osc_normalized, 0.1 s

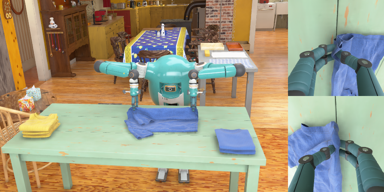R 434 -228 846, 21 0 -98, -98 -1 -21, 1, tips 0 -9 143, 12 9 146, -12 9 145. L 428 176 846, 19 1 -98, 98 0 19, 0, tips 0 6 143, 12 -8 144, -12 -7 144. Base. Camera 2314 183 1661, -92 -17 -35, -16 99 -4

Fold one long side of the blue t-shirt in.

[-0.048, -0.002, -0.038, 0.003, 0.018, 0.000, 1.00, 0.000, 0.000, 0.000, 0.000, 0.000, 0.000, 0.000, 0.000, 0.000, -0.047, 0.000, -0.039, 0.003, 0.018, 0.000, 1.00, 0.000, 0.000, 0.000, 0.000, 0.000, 0.000, 0.000, 0.000, 0.000, 0.000, 0.000, 0.000]
